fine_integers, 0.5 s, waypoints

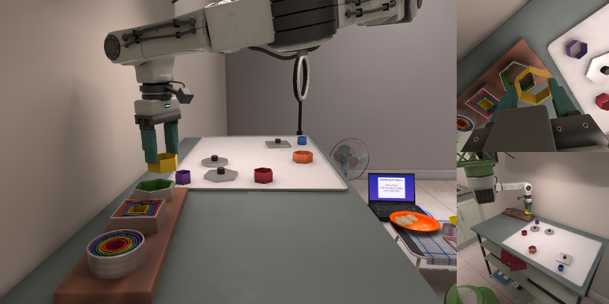R 795 201 114, 0 -1 -100, -20 -98 1, 59. Base. Camera 446 818 289, 29 -92 -25, -96 -29 -3
79503,20081,11370,31197,-3221,-19,5930,0,0,0

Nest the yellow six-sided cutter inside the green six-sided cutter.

79996,23669,10072,31198,-3637,-2,5751,-4,-15,-2
